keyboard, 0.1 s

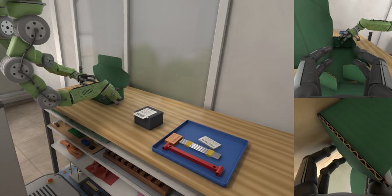R -198 470 1228, 15 54 83, -59 -63 51, 41, tips 18 -25 144, 18 32 145, -18 34 146, -18 0 143. L -426 409 1387, 78 8 -62, -62 1 -78, 55, tips 19 36 147, 18 -36 147, -18 -36 146, -18 37 147. Base. Camera 508, 1 36 93, 100 -3 0

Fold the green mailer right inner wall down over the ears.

R> x15
